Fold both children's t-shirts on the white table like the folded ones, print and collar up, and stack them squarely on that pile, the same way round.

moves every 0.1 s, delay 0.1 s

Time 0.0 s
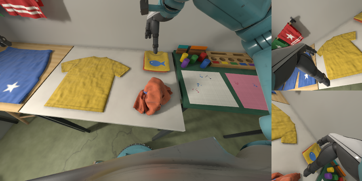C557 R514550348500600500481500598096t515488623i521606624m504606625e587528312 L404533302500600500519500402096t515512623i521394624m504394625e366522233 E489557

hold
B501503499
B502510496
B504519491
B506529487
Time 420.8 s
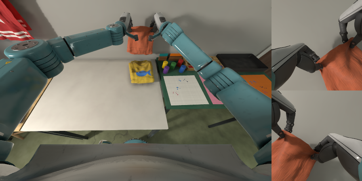C557 R521562408477569569496429570003t516534625i522551626m509552627e576563301 L489562408521569569499571430003t516467625i522449626m505450627e425542307 E500557

hold
hold
hold
hold
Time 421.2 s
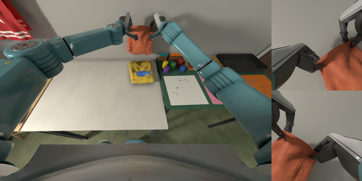C557 R521562408477569569497429570003t516534625i522551626m509552627e576563301 L488562408521569570499571430003t516467625i522449626m505450627e425542307 E500557

hold
hold
hold
hold
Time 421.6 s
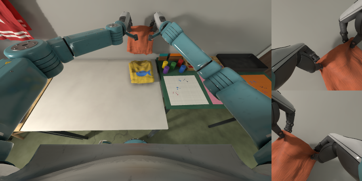C557 R521562408477569569497429570003t516534625i522551626m509552627e576563301 L489562408521569569499571430003t516467625i522449626m505450627e425542307 E500557

hold
hold
hold
hold
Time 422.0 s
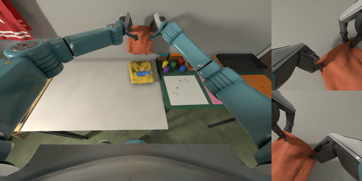C557 R521562408477569569497429570003t516534625i522551626m509552627e576563301 L489562408521569569499571430003t516467625i522449626m505450627e425542307 E500557

hold
hold
hold
hold
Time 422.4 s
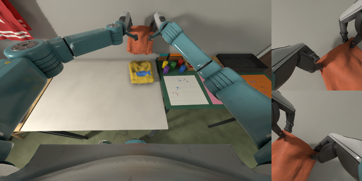C557 R521562408477569569497429570003t516534625i522551626m509552627e576563301 L489562408521569569499571430003t516467625i522449626m505450627e425542307 E500557

hold
hold
hold
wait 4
R493499499 L493500499
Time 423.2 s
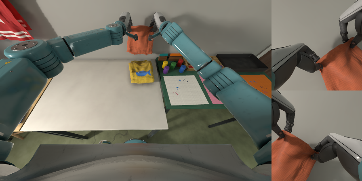C557 R521562408477569569497429570003t516534625i522551626m509552627e576563301 L489562408521569569499571430003t516467625i522449626m505450627e425542307 E500557

R486499498 L486500498501500500500
R481500497501500500500 L481500498
R481500498e488501502 L481500498
R481500498e487500503 L481500497501500500500
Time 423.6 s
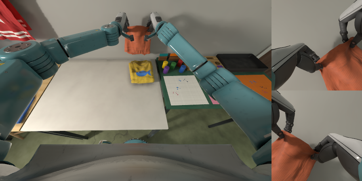C557 R516562407477568569496428570003t516534625i522551626m509552627e573564301 L483562407521568570499572430003t516467625i522449626m505449627e420543306 E500557

R480499498501501501500e486501502 L480500497
R478500497 L478500498501500500500
R477500497501500500500 L477500498
R477500497501500500500 L476500497501500500500e481499493
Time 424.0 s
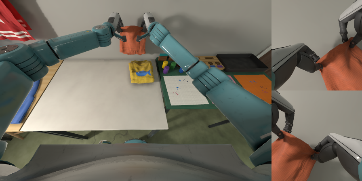C557 R507562406477567570498428569003t516534625i522551626m509552627e566564302 L474562406521567571499573431003t516467625i522449626m505449627e413543304 E500557

R476500497502500500500 L476500497e481498492
R474500497 L475500497501500500500e481500491
R473501496501500500500 L474502497501500500500e481502490
R472503496501500500500 L472504496501500500500e480504489
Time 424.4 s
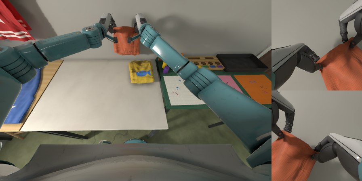C557 R496562405477566571498426568003t516534625i522551626m509552627e558564302 L463562405521566572499573432003t516467625i522449626m505449627e404543300 E500557

R471506496 L470506496502500500500e480505488
R470509496501500500500e477496499 L469509497
R469512496502500500500e479491501 L469512497501500499500
R471515496e480490501 L471515496
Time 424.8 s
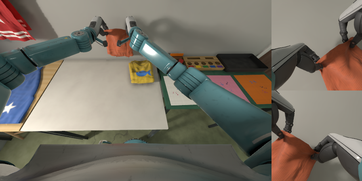C557 R483565404477565572498426567003t516534625i522551626m509552627e548564302 L450565403521565573499575434003t516467625i522449626m505449627e396545295 E500557

R473517497501500501500e479491500 L473517497501499500500
R476518498501500501500e477492499 L476518498502499500500
R479521499501500500500e476493496 L479521499
R482525499e474493494 L481525500
